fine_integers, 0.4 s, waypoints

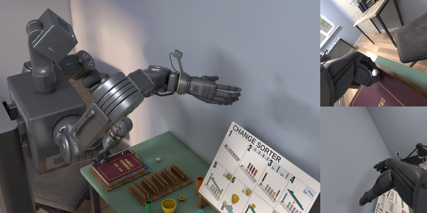R 509 -285 1394, 96 9 -27, 10 -99 5, 81, tips 13 -10 103, 18 89 104, 3 90 105, -11 90 102, -24 88 86. L 296 271 785, 0 0 -100, 95 -32 1, 12, tips 13 -27 104, 19 -53 104, 5 -51 104, -9 -35 47, -18 -35 43. Base. Camera -261 -1368 2208, 38 74 -56, 89 -46 -2
50874,-28452,139443,-24810,-1750,-18776,8060,1253,-1036,10329,1775,8898,10427,330,8962,10528,-1055,8989,10218,-2363,8785,8576,29640,27121,78547,25497,18246,5,1207,1261,-2725,10354,1940,-5273,10442,493,-5111,10408,-856,-3516,4741,-1838,-3519,4308,0,0,0

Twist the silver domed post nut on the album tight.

50843,-28477,139448,-24808,-1768,-18781,8060,1252,-1034,10330,1776,8898,10428,330,8961,10529,-1056,8989,10218,-2364,8785,8576,29626,27198,78538,25491,18338,96,1330,1258,-2616,10367,1952,-5382,10453,493,-5227,10425,-864,-3547,4746,-1800,-3482,4321,-12,13,1
